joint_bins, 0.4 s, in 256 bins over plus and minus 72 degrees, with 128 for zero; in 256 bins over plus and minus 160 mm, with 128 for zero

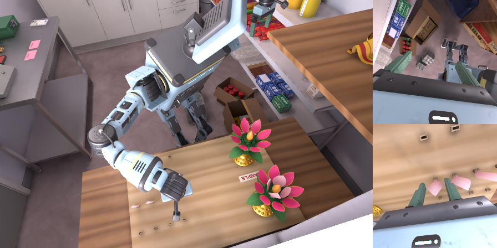R joints 140 64 -116 89 -73 91 48, 491 -434 65, -16 8 -98, -43 -90 0, 48. L joints 64 129 11 124 148 -107 34, 213 362 341, 0 0 -100, 0 -100 0, 110. Torso joints 393. Base. Camera 737 -523 890, -49 34 -81, 65 76 -7

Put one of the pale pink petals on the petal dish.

127 129 128 129 127 126 128 69 128 128 128 128 128 128 128 255 128 128 128 128
